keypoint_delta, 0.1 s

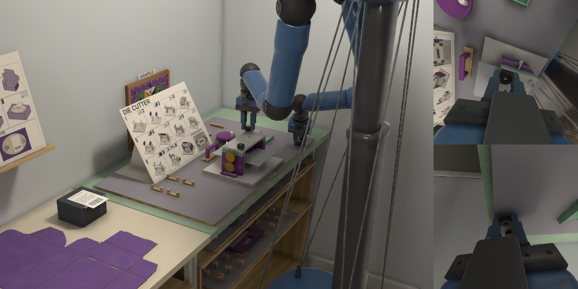R 368 970 2300, 11 91 40, -96 0 28, 25. L 135 852 2169, 0 100 0, 92 0 -39, 27. Base. Camera 1001, 0 39 92, 100 -1 0

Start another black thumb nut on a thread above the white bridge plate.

R500500500475500508524500494 L500502500470500503530500497 B500500500
